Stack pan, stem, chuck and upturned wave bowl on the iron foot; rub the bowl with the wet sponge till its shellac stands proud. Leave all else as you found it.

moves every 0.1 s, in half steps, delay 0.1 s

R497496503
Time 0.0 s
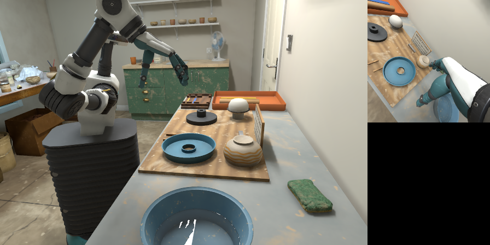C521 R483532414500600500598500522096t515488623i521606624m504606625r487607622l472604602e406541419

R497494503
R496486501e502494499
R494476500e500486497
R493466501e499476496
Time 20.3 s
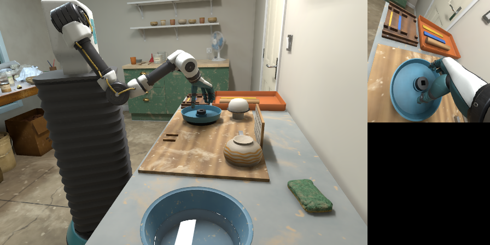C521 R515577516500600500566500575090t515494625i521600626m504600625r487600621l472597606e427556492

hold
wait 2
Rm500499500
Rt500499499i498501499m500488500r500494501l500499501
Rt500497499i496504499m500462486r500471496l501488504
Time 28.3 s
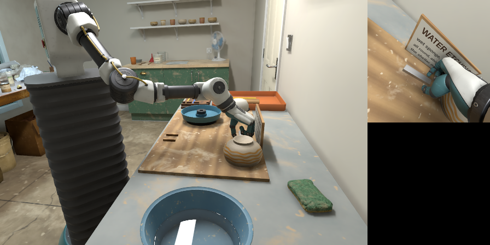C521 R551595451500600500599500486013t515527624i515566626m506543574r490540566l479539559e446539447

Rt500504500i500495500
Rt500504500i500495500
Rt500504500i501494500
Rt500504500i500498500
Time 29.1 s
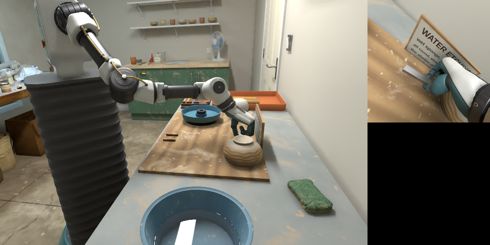C521 R551595451500600500599500486004t515532624i516559626m506544573r490540565l479539559e446539447

Rt501509498i501492498m500500497r500500497
Rm500500497r500500497l501501498
Rm500500497r500500497l500500498
hold
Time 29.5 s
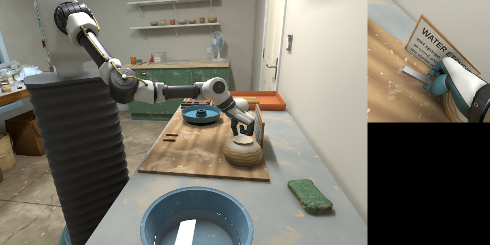C521 R551595451500600500599500486004t515532624i516559626m506544569r490540561l479540555e446539447

Rm500500497r500501498l500501498
hold
R497492503
R498474507m500501498r499501499l500501499
R500452513
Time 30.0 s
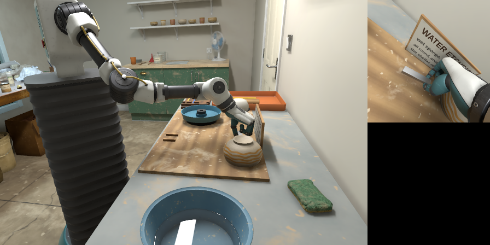C521 R550595451500600500599500486004t515532624i516559626m506544566r490541559l479541553e446539446

R501436523
R502432533
R505438546
R507444554
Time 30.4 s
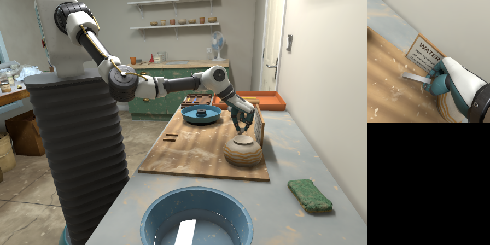C521 R551584455500600500599500486004t515532624i516559626m506545564r490541558l478542552e446537444

R504440554
R500434550
R489438554496502501500
R471450564491504502500
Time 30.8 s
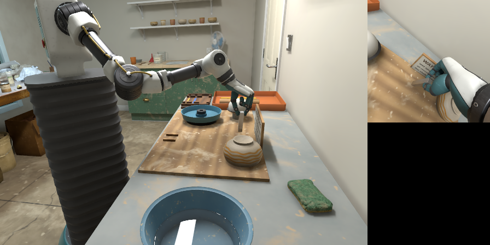C521 R552571467500600500599500485004t515532624i516559626m506545564r490541558l478542552e451537451

R456464575488508505500
R447474580487510503500
R443480581489510502500
R440480578489508502500
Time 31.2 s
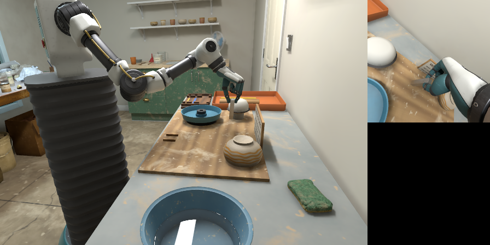C521 R544565480498600493598500480004t515532624i516559626m506545564r490541558l478542552e450543462

R439480576491506502500
R436482576493506501500
R436484573493502501500
R435488574494498502500
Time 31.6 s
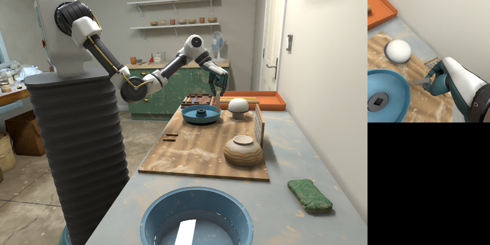C521 R530561498497599486597499475004t515532624i516559626m506545564r490541558l478542552e443553485

R439492573494494502500
R444496569494492502500
R455500552494492502500
R469506534
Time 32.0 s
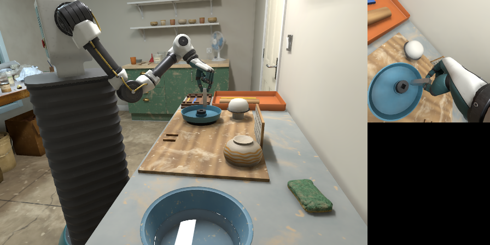C521 R518560513497598481598499479004t515532624i516559626m506545564r490541558l478542552e434556502

R485510516498498501500
R494508505t502509498r500501499
R498502501
R497498503
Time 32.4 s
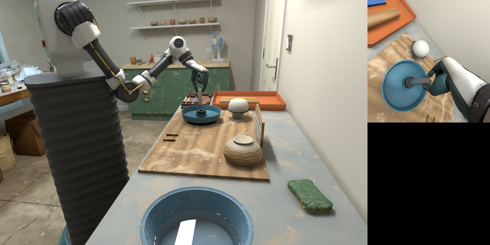C521 R516562516496598480598500481004t515532624i516559626m506545564r490542558l478542552e431557504

hold
hold
hold
R497496500
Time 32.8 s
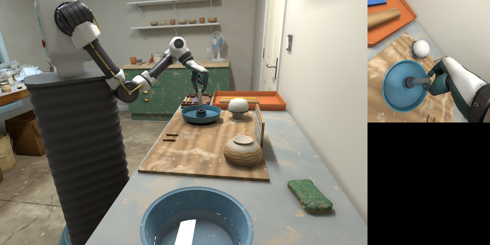C521 R515563516496598480598500481004t516532625i516559626m506545564r490542557l478542552e431557504

R497496497
hold
hold
hold
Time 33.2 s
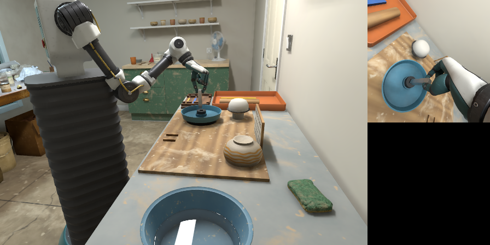C521 R516563515496598480598500481004t516532625i516559626m506545564r490542557l478542552e431557504

Rt500513496i502488496
Rt501519494i503483494
Rm500500499r500501499l500500499
Ri503482493
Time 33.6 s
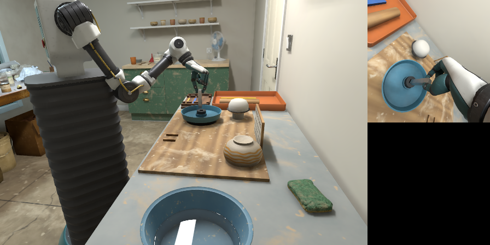C521 R515563515496598480598500481004t516533624i516559626m506545564r490542557l478542552e431557504

hold
hold
R498498501497500500500
R502500506490500501500
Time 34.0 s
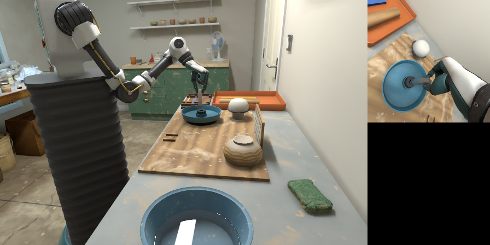C521 R515563515496598480598500481003t516533625i516559626m506545563r490543557l478542551e431557504

R503502510486500502500
R503502510486500502500
R502504506
R500504503
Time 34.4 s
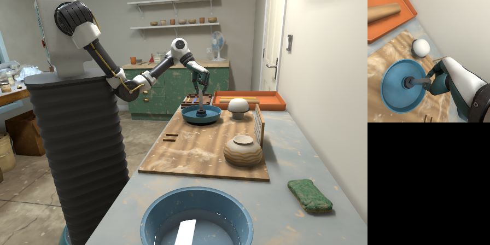C521 R517564517495596472598500481003t516533625i516559626m506545563r490543557l478542551e431556507

R497506500
R497506500
R497506500
R497506500
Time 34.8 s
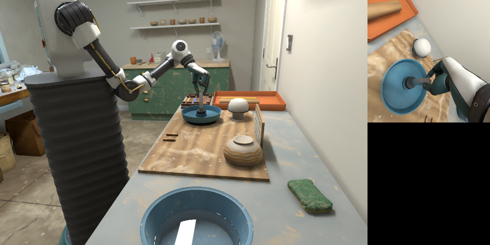C521 R517566517495595471598500481003t516533625i516559626m506545563r490543557l478542551e431556507

R497506503
R497506503
R496508501
R497508500
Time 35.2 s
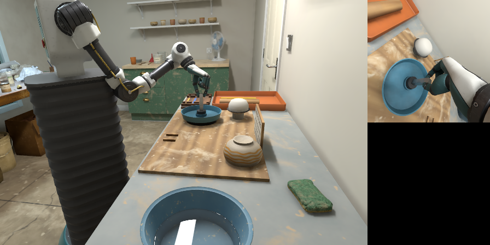C521 R517568517495596471598499481003t516533625i516559626m506545563r490543557l478542551e430557507

R497506500
R498506501
R498506501
R496506501
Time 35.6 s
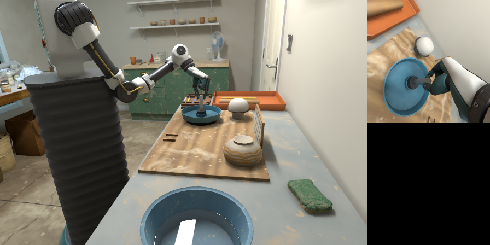C521 R517570517495596471598499481003t516533625i516559626m506545563r490543557l478542551e429557506

R496506501
R497508500
R498508501
R498506501
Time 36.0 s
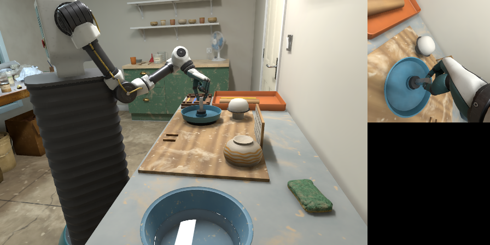C521 R517573517495596471598499481003t516533625i516559626m506545563r490543557l478542551e428558506

hold
R497496500
hold
R498496501
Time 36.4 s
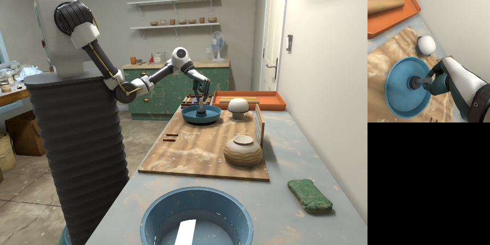C521 R517573517495596471598499481003t515533625i516558626m506545563r490543557l478542551e428558506

hold
hold
hold
Rt501515495i502488496r500500499
Rt498497501i500511501m500500511r500498504l500500501
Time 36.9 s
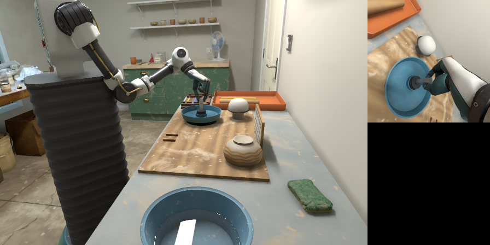C521 R517573517495596471598499481003t515533625i516559626m506545563r490543556l478542551e428558506

Rt499469502i500542497m498516539r499501529l502495513
Rt501441489i503564485m497557549r496534556l501507542
Rt500446486i502552483m496583529r494579545l495548550
Rt499463482i505526487m500566504r498580518l488586518
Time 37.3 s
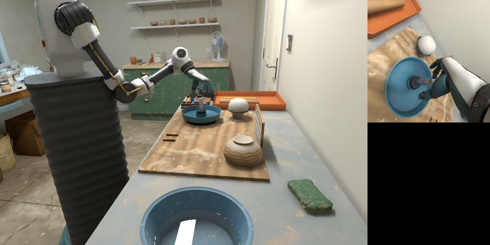C521 R517573517495596471598499481089t515491623i517611619m503579613r488557605l478539583e428558506

Rt499482487i504511492r502548494l492571492
Rt501492493i503506496m501510496r503515494
Rr501510494l500508492
Rm500502499l499505494
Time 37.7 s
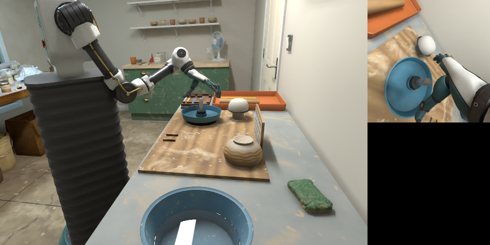C521 R517573517495596471598499481096t515464607i521629607m504630609r488626607l470621588e428558506

Rt500499499r500505497
R498484501500498500500
R503458500
R528442502506490500500t500508507i500487510m500488510r500488510l503490511
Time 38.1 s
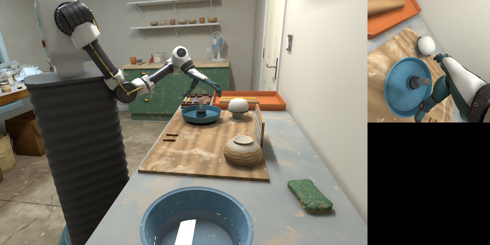C521 R517571517495596471598500482096t515464606i521630607m504630608r488631604l469625584e429557506

R565446502514476501500t500512510
R596464502520466502500i500489508m500489508r500489509l502491509
R616482503523460502500t500507505m500495503
R617494505525460502500t500499500i500499500m500499500
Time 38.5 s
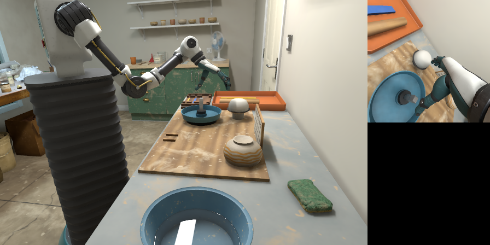C521 R533563518498598480600502500096t515475616i521617617m504618618r488618615l472614595e442552501

R610496503524460500500t500495497i500499501m500499501
R592494503521466500500t500499499
R568494502517476498500t500502501
R542496503511484498500t500504502
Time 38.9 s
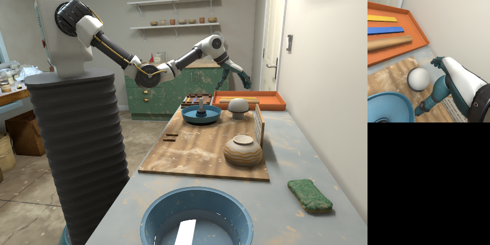C521 R556562519499600496596502528096t515475616i521616618m504617619r488617616l472614595e460538493

R523498502506490498500t500504501i500498500m500499500
R510498502t500501500i500501500m501500500
R503496500502500499500t500500501i500501500m500501500
Rt501500501m500501500
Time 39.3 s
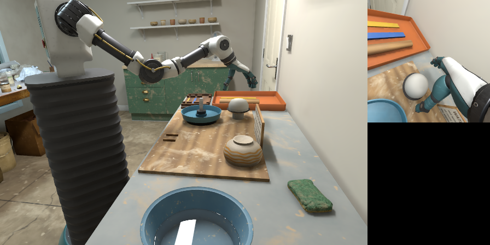C521 R560562519500600499595500532096t515477617i521616618m504616619r488617616l472614595e463535493

R497498500t500501500
hold
R496512501t499501500i500499500m500499500r500499500l500499501
R497536500
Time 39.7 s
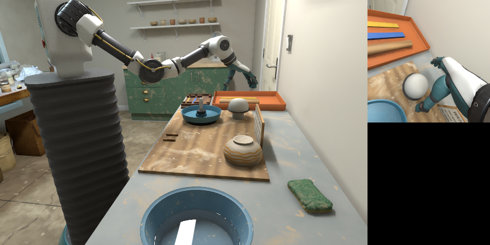C521 R560563519500600499595500532096t515478617i521616619m504617619r488617616l472614595e463535493

R499554498
R499560498t501500500
R497556500t501500500
R497550500
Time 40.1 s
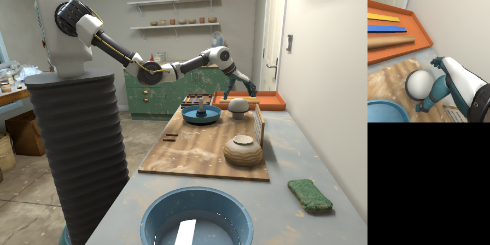C521 R561575519500600499595500532096t515479618i521615619m504616619r488616616l472613596e461537493

R498536501m500499501
R498522501t499500500
R497508500
hold
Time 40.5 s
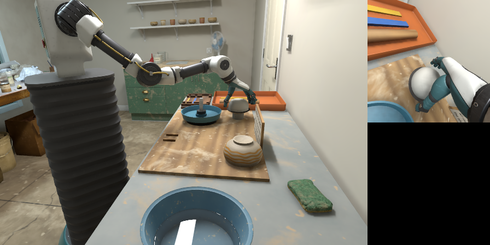C521 R561583519500600499595500532096t515479618i521615619m504615620r488616616l472613596e460538493

R496496501
hold
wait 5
Rt500510505i500489506m500488505r500489506l500490507
Rt500511506
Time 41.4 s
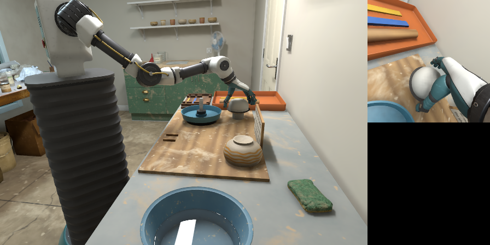C521 R561583519500600499595500532096t515481619i521613620m504612622r488614618l471610598e460539493

Ri500489506m500489504r500489504l501488507
Rt500509503i500490502m500493501r500489501l501491505
Rt500510501i500491501m500495500r500490500
Ri500496500m500495500r500495500l500499501
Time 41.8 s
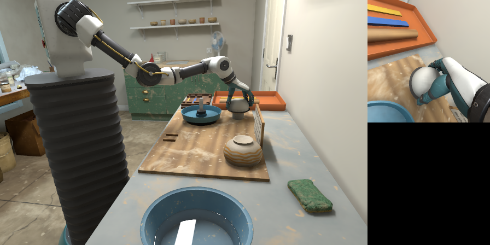C521 R561583519500600499595500532092t515492624i521599626m504600625r488599622l472598606e460539493

Rt500497499i500501500m499500500r500496500l500498501
Rt500512502i500494501m500497500
Rt500526503i499487502m500494500
Rt501535502i499483502m500491500
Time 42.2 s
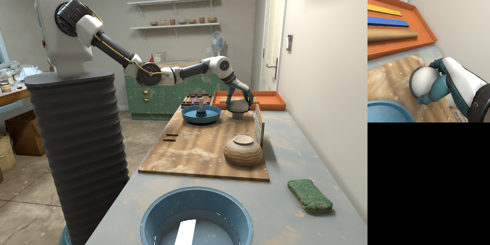C521 R561583519500600499595500532089t515494624i521597626m504599625r488594622l472595607e460539493

Rr500495500
Rt501531500i499481501m500489500l500499501
Ri499480501m501488500
Rr500494501
hold
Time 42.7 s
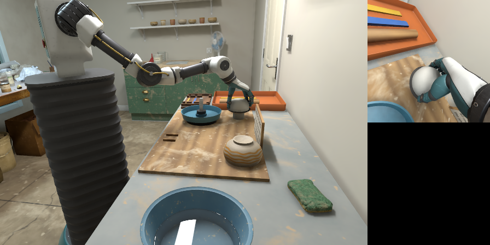C521 R561583519500600499595500532087t515496625i521598625m504599625r487594622l472594607e460539493

hold
R496470501
R496442501
R496412501
R487400503500502500500t499532500r501496500
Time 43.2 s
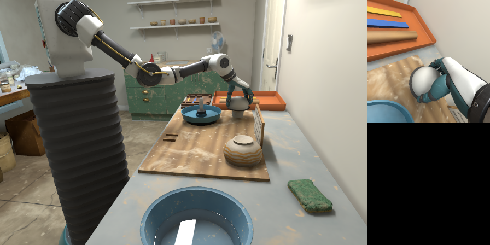C521 R560578519500600499595500532086t516496625i521597625m504598625r487594622l472594607e460539493

R457410505500510500500
R424428507499518498500
R402448505497522500500
R398452503498526501500
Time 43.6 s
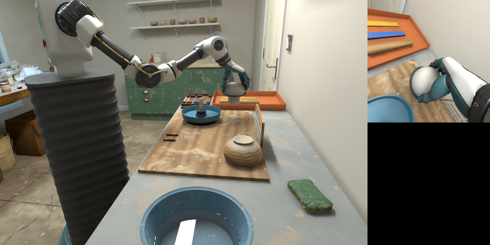C521 R553562519501600499597500525086t515496625i521597625m504599625r487594622l472594607e457542491

R398458498500530500500
R397464493500532500500
R400470488500532500500
R407476487501532502500
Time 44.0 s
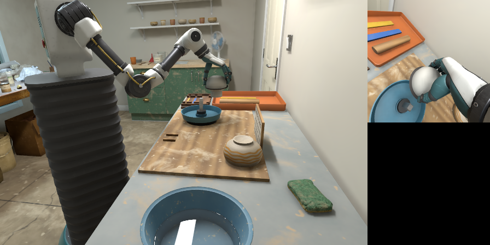C521 R531554519501600499600499505086t515496625i521597625m504599625r487594622l472594607e446551492

R428488490501526502500t499531501i500482502
R452500493500518503500
R476506497
R492506499
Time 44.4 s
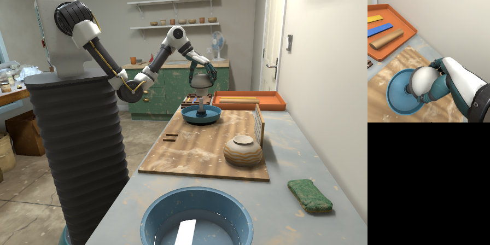C521 R516552516500600500599500485087t515496625i522597626m504598625r488594622l472594607e436556496

R498502501500500500500
hold
hold
hold
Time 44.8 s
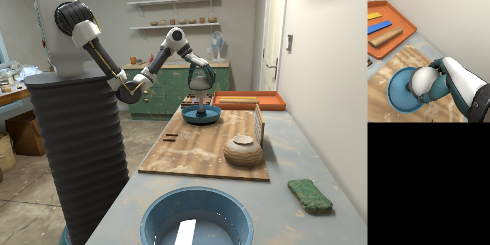C521 R516553516500600500599500485087t515496625i522597626m504598625r488594622l472594607e436556495

R498494501
R503496503
R504498505
R501502504
R497504503
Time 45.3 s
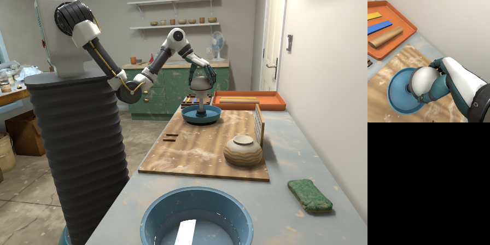C521 R517554517500600500599500485087t515496625i522597626m504598625r488594622l472594607e436556496

R496506501
R496504501
R496508501
R497494500
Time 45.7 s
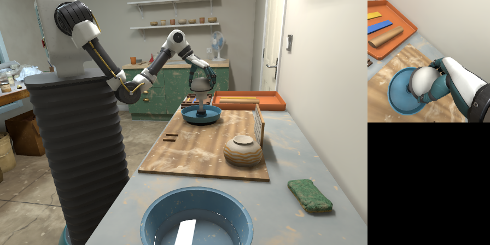C521 R517555517501600500599499485087t514496625i522597626m504598625r488594622l472594607e435557495

hold
Rt501531500i498482501m499490500r501495500
hold
hold
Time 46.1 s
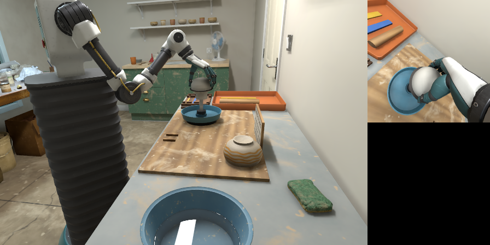C521 R517555517500600500599500485087t515496624i521597626m504598625r488594622l472594607e435556495

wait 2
R496496501
hold
R496498501500494500500
R498498501500488500500
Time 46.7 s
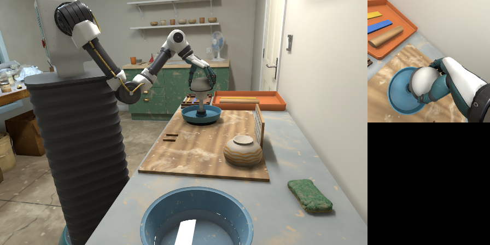C521 R517555517500600500599500485086t515496624i521597625m503598625r488594622l472594607e435557495

R497498500499486498500
R497498500500486500500t501530501
R498498501500486500500
R498498501500486500500
